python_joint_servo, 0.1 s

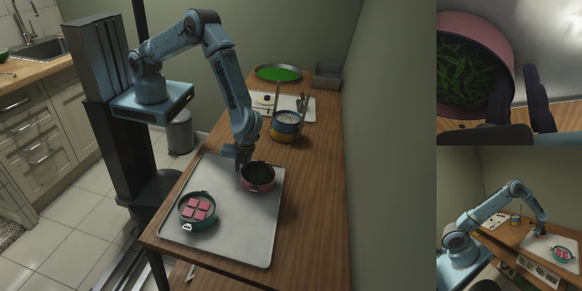R joints 22 57 -10 85 1 45 38, 583 -276 53, 1 0 -100, -100 -4 -1, 14. Torso joints 589. Camera 724 -915 659, -27 74 -61, 94 34 0
arm.servo_j([0.386, 0.987, -0.168, 1.489, 0.024, 0.790, 0.671])
arm.gripper.move(0.014)
torso.move(0.589)

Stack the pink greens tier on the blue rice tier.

arm.servo_j([0.387, 0.986, -0.167, 1.491, 0.024, 0.788, 0.670])
arm.gripper.move(0.000)
